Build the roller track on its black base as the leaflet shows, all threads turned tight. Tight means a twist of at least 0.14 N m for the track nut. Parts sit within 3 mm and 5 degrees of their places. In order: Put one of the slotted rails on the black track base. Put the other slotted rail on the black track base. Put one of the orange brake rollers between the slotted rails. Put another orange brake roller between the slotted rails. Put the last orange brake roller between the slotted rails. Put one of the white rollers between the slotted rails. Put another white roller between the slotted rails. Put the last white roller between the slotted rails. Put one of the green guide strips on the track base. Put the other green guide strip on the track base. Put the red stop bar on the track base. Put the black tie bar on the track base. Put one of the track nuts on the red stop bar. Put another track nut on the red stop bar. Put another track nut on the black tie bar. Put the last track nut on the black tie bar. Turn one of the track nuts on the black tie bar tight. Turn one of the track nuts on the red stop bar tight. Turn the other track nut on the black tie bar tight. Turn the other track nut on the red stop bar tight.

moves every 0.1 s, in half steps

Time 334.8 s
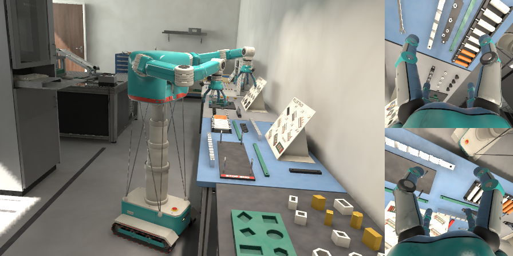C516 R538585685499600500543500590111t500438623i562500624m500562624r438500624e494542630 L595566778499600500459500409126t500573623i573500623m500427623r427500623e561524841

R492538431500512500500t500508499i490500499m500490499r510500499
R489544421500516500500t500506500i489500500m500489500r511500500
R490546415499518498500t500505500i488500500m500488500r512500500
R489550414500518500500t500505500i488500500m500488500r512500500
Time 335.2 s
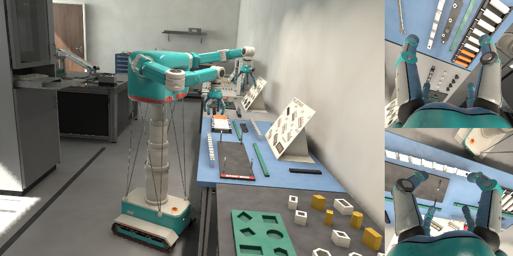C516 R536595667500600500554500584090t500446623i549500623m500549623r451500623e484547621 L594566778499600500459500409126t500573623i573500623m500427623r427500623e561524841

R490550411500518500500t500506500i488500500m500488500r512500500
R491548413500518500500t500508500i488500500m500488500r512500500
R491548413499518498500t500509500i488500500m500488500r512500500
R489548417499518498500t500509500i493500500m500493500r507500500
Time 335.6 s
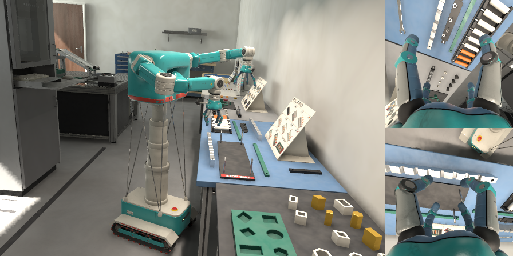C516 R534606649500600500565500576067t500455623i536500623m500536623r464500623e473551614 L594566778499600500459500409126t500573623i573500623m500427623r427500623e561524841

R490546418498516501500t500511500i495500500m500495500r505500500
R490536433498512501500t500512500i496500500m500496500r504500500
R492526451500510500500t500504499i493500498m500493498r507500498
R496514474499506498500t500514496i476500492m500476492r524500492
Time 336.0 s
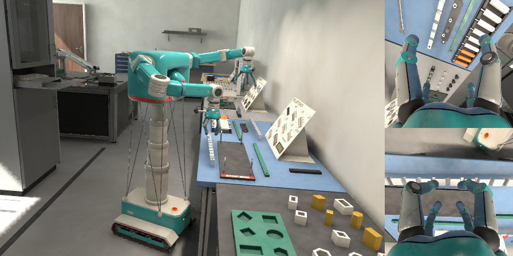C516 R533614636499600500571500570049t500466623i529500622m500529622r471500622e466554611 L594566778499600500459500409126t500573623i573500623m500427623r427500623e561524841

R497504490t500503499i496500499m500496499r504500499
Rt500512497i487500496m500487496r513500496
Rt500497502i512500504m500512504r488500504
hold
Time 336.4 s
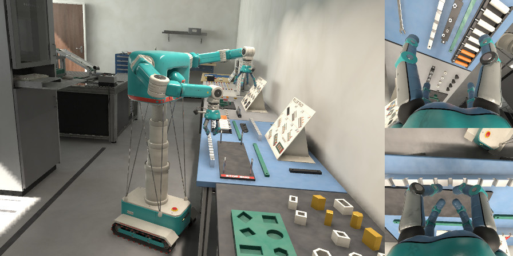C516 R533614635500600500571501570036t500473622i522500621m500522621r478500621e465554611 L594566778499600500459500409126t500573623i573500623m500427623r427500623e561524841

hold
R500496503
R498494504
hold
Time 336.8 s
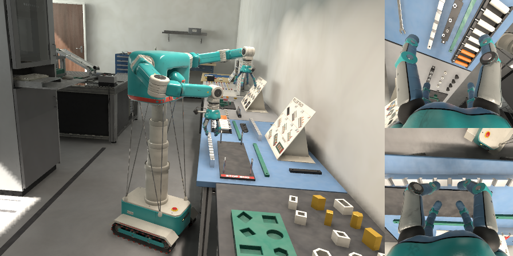C516 R533614635500600500571501570047t500470623i530500623m500530623r470500623e466554611 L595566778499600500459500409126t500573623i573500623m500427623r427500623e561524841

hold
hold
R498510501
R498528501
R498544501503500500500
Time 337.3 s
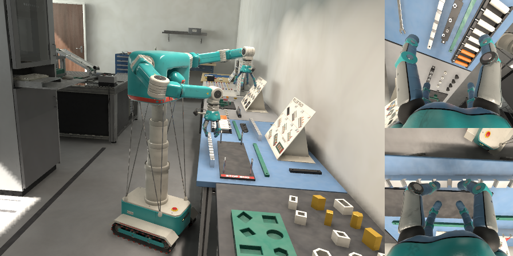C516 R533617635500600500571501570048t500469623i530500623m500530623r470500623e466555612 L594566778499600500459500409126t500573623i573500623m500427623r427500623e561524841

R500552503
R500550503
R500540503
R498532501e501510504
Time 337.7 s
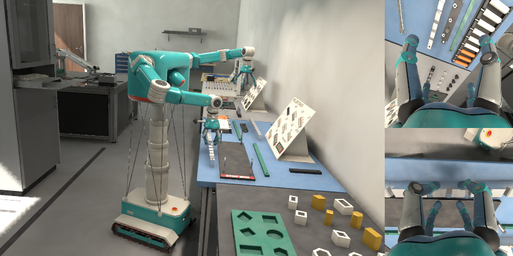C516 R533628636499600501571500570048t500469623i530500623m500530623r470500623e466561613 L594566778499600500459500409126t500573623i573500623m500427623r427500623e561524841

R497526500
R498514501
hold
hold
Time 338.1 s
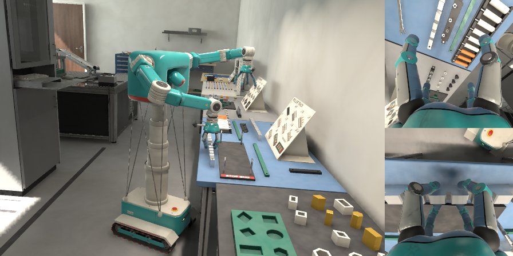C516 R533632636500600501571500570048t500469623i530500623m500530623r470500623e466562614 L594566778499600500459500409126t500573623i573500623m500427623r427500623e561524841

Rt500504500i495500500m500495500r505500500
Rt500511500i488500500m500488500r512500500
Rt500511500i488500500m500488500r512500500
Rt500504499i493500498m500493498r507500498
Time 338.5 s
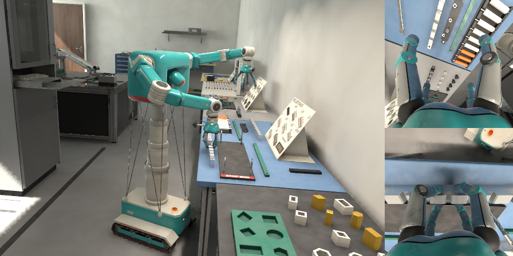C516 R533631636500600501571500570030t500479623i521500624m500523624r478500624e466562614 L595566778499600500459500409126t500573623i573500623m500427623r427500623e561524841

Rt500511494i481500490m500480490r520500490
Rt500512493i481500489m500479488r521500488
R497496500t500514493i478500488m500477487r523500487
Rt500516491i475500484m500474484r526500484
Rt500517490i473500482m500472482r528500482
Rt500517490
Rt500517490i472500482m500471481
R499490498r529500481
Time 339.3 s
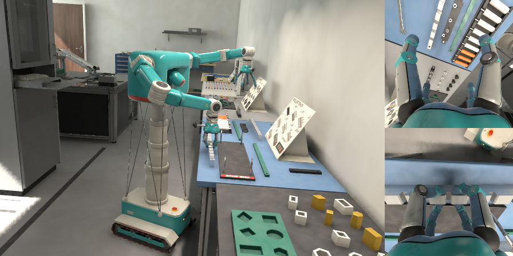C516 R533632636500600501571500570026t500481621i519500622m500520622r480500622e466562614 L595566778499600500459500409126t500573623i573500623m500427623r427500623e561524841

R500472500
R500448500t500520488i468500477m500467477r532500477
R501416502t500523485i465500473m500464472r535500473
R502394496t500525482i462500468m500461468r538500468
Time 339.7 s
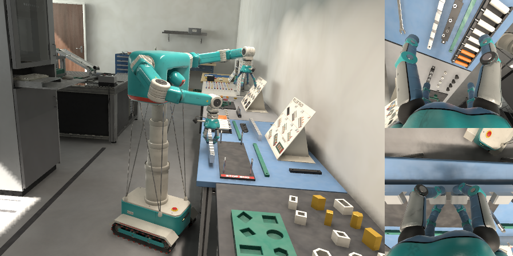C516 R533623635499600501571500570025t500481621i519500622m500520622r480500622e466558612 L595566778499600500459500409126t500573623i573500623m500427623r427500623e561524841

R517398475499502498500t500525483
R529418449500504500500
R541438428500504500500
R545452420500504500500
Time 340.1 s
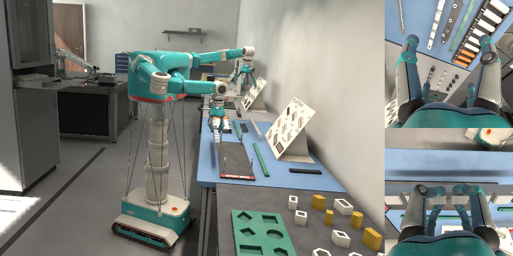C516 R539607626500600501573500569025t500482620i519500622m500520622r480500622e468550612 L595566778499600500459500409126t500573623i573500623m500427623r427500623e561524841

R541466428500504500500
R532480442500504500500
R518502464
R507518485
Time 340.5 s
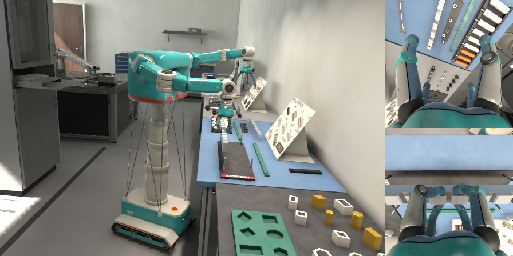C516 R546604613499600501575500567025t500482620i519500622m500520622r480500622e475548615 L595566778499600500459500409126t500573623i573500623m500427623r427500623e561524841

R499516498
R498500501499500498500
hold
hold
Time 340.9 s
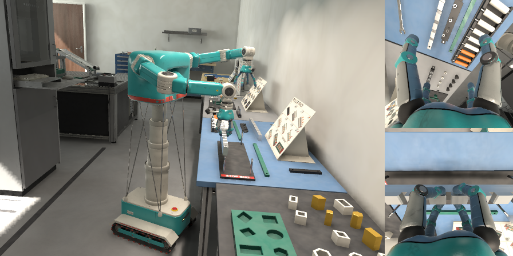C516 R547607612500600501574500567025t500482620i519500622m500520622r480500622e475550615 L595566778499600500459500409126t500573623i573500623m500427623r427500623e561524841

hold
R497494502500500497500
R497496502501498494500
R497498502
R500500503500500497500
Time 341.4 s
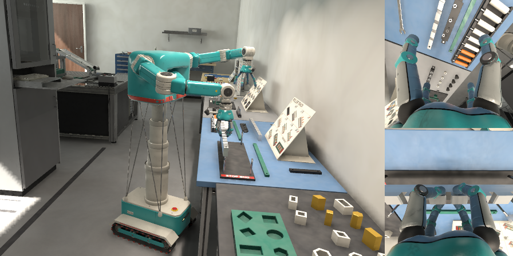C516 R547608612502600501574498567025t500482620i519500622m500520622r480500622e473550614 L595566778499600500459500409126t500573623i573500623m500427623r427500623e561524841

R500500503
R497500502499500498500
R497500502
R497500502
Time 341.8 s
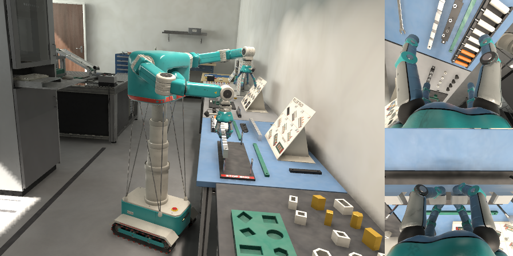C516 R547611612503600501574497567025t500482620i519500622m500520622r480500622e473551614 L595566778499600500459500409126t500573623i573500623m500427623r427500623e561524841

hold
R498492501
hold
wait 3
R498492501
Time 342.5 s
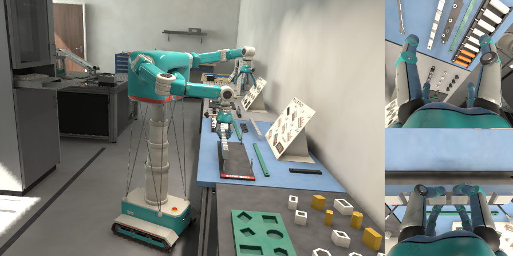C516 R547611612503600501574497567025t500482620i519500622m500520622r480500622e473552615 L595566778499600500459500409126t500573623i573500623m500427623r427500623e561524841

R498496501500500500500t500524484m500461467
R498500501501500502500
R498500501
R498500501
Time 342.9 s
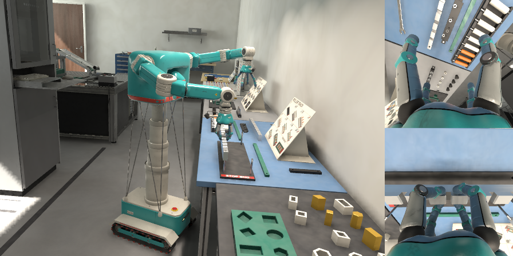C516 R547613612502600502574497567025t500482620i519500622m500520622r480500622e474552615 L595566778499600500459500409126t500573623i573500623m500427623r427500623e561524841

R498500501
R498500501
R497500502
R497498502
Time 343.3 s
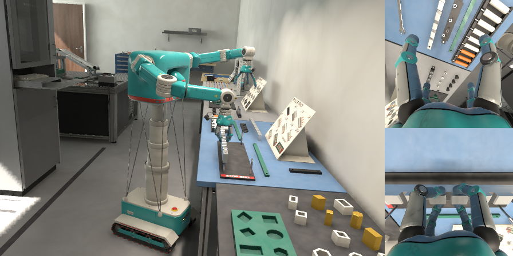C516 R547615612502600502574497567025t500482620i519500622m500520622r480500622e474553616 L595566778499600500459500409126t500573623i573500623m500427623r427500623e561524841

hold
R498492501
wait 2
R498504501
R498520501
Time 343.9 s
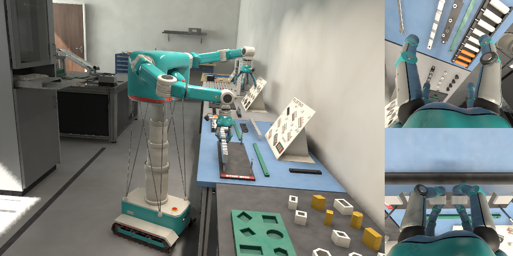C516 R547616612502600502574497567025t500482620i519500622m500520622r480500622e474554616 L595566778499600500459500409126t500573623i573500623m500427623r427500623e561524841

R497530502
R497528502
R497528502
R498526501e505510506
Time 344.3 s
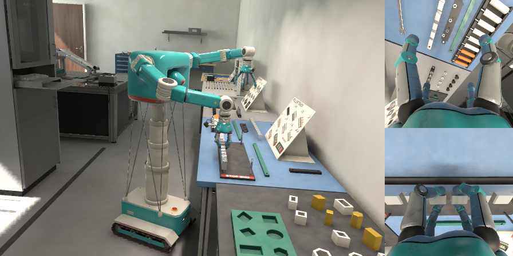C516 R547624612502600502574497567025t500482620i519500622m500520622r480500622e475558617 L595566778499600500459500409126t500573623i573500623m500427623r427500623e561524841

R498518501e506506505
R498508501t500523485m501461467e502506503
R497500502e503504500
Re503500500
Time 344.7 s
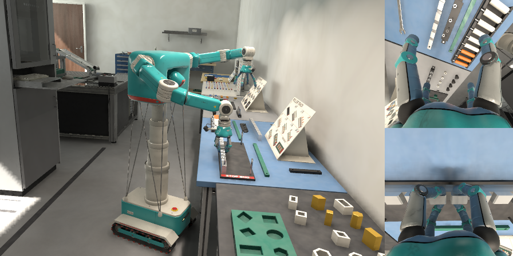C516 R547629612502600502574497567025t500482620i519500622m500520622r480500622e475560618 L595566778499600500459500409126t500573623i573500623m500427623r427500623e561524841

R498492501
hold
R498498501t500518490i469500478m501468477r531500478
Rt500507497i488500494m500487494r512500494
Rt500499500i501500500m500501500r499500500
Rt500498500i502500500m500502500r498500500
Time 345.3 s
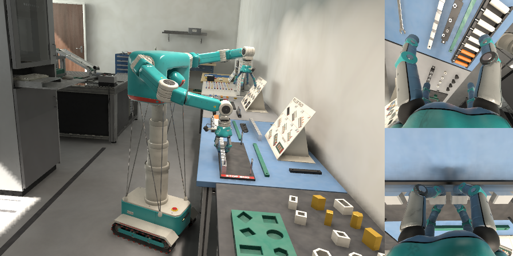C516 R547629612502600502574497567029t500479621i521500622m500522623r478500622e475560618 L594566778499600500459500409126t500573623i573500623m500427623r427500623e561524841

R498500501t500497500i503500500m500503500r497500500
hold
hold
Ri501500500
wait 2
R497498500
hold
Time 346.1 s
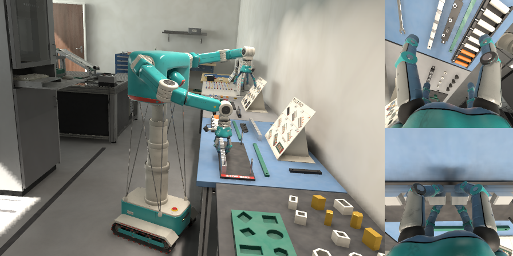C516 R547629612502600502574497567033t500477621i523500622m500524623r476500622e476560618 L594566778499600500459500409126t500573623i573500623m500427623r427500623e561524841

hold
R497478500
R497458500500502500500t500496500i505500500m500505500r495500500
R496452501500510500500t500495501i506500500m500506500r494500500
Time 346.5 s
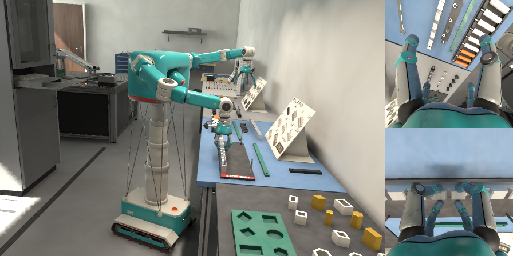C516 R547624612502600502575497566038t500475621i525500622m500526623r474500622e475558617 L595566778499600500459500409126t500573623i573500623m500427623r427500623e561524841

R494460502500520500500t500495502i506500501r494500501
R492470503500528500500t500496502
R491476504498532501500t500497501
R491480504498534501500
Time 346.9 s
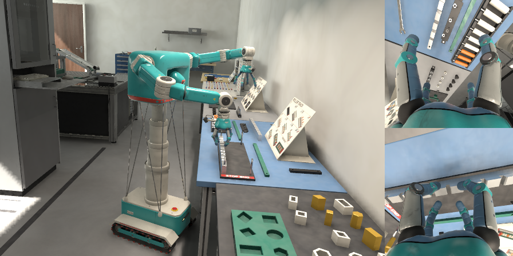C516 R545618613502600500587498549046t500470623i530500623m500530623r470500623e473556615 L594566778499600500459500409126t500573623i573500623m500427623r427500623e561524841

R491480504501536502500i501500500
R490482503501536502500e492488493
R490482503500534500500
R491480504500534500500
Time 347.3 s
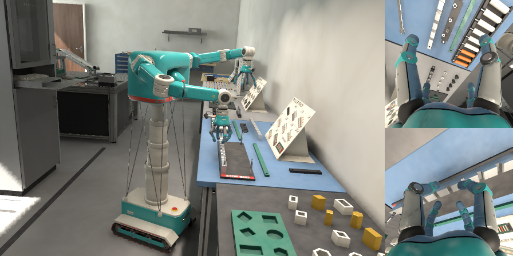C516 R543615613502600500597498524047t500470623i531500623m500530623r470500623e471554614 L595566778499600500459500409126t500573623i573500623m500427623r427500623e561524841

R489480505500536500500
R489480505501536502500
R491480504501534502500
R491480504500534500500
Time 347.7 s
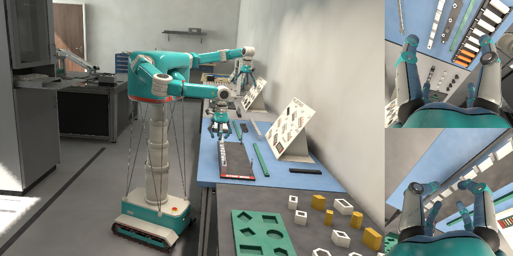C516 R542611614501600500600499498047t500470623i531500623m500530623r470500623e469553613 L594566778499600500459500409126t500573623i573500623m500427623r427500623e561524841

R490480503500534500500
R490482503501534502500
R492484503501530502500
R494486502500524500500
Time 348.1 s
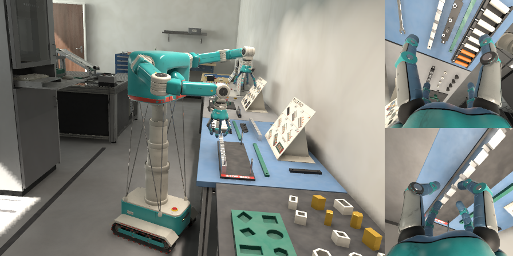C516 R540608615500600500597500475047t500470623i531500623m500530623r470500623e468552612 L595566778499600500459500409126t500573623i573500623m500427623r427500623e561524841

R494488502500516500500
R496492501500508500500
R498496501
hold
hold
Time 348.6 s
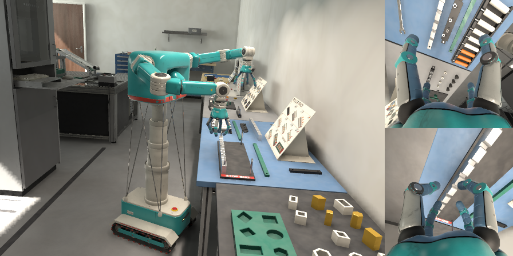C516 R539607615500600500595500469047t500470623i531500623m500530623r470500623e467551611 L595566778499600500459500409126t500573623i573500623m500427623r427500623e561524841

hold
B500500504
B500500512
B500500523
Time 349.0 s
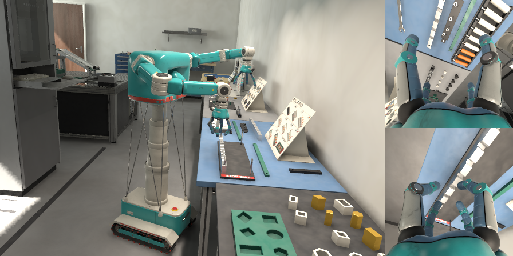C516 R542608616500600500596500471047t500470623i531500623m500530623r470500623e469551611 L594566780499600501461500408126t500573623i573500623m500427623r427500623e560524842

R500496503 B500501533
L498496504 B500502541
L500498503 B500503548
B500504554
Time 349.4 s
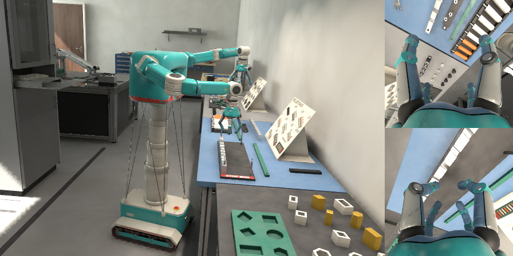C516 R558607627500600500599500484047t500470623i531500623m500530623r470500623e484551613 L588566797499600500473500404126t500573623i573500623m500427623r427500623e548524853

R500498503 L498498501 B500506561
B500508565
B500511570
B500513573
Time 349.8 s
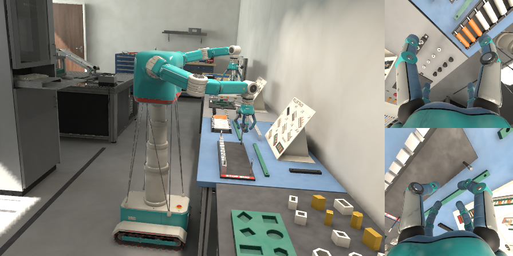C516 R581607650500600501600500505047t500470623i531500623m500530623r470500623e511551620 L575566822499600500494500400126t500573623i573500623m500427623r427500623e525524867

L498498501 B500516574
R501496502 B499519574
B499522575
L497496500 B499524579
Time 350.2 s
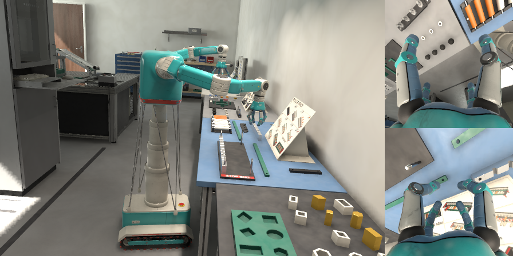C516 R601607679500600501596500528047t500470623i531500623m500530623r470500623e540551634 L555566845499600500517500401126t500573623i573500623m500427623r427500623e496524878

R498498501 B500527578
B501530579
B503532577
B505535566
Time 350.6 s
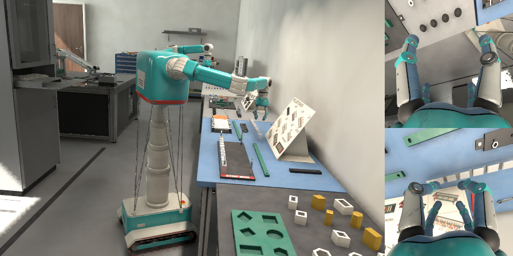C516 R613607714500600501586500550047t500470623i531500623m500530623r470500623e565551655 L528566864499600500540500409126t500573623i573500623m500427623r427500623e464524882

B506538555
B505541542
L502496499 B505543533
R498496494500500500500 B504544531
